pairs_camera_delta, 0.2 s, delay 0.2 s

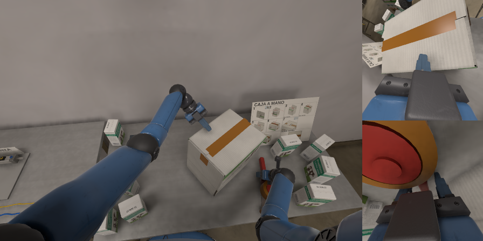R 473 313 964, 5 29 96, -99 -11 9, 60. L 130 35 807, 65 70 29, -76 62 18, 0. Base. Head 0 52. Camera 975, 0 -62 -78

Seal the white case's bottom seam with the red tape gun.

R: position x=+0 y=+2 z=+7 rotation rx=+0.0 ry=+0.1 rz=+0.0 | L: position x=-1 y=+3 z=+4 rotation rx=-0.2 ry=-0.5 rz=+0.2 grip=+1 | base forward=+0 left=+0 turn_left=+0.0
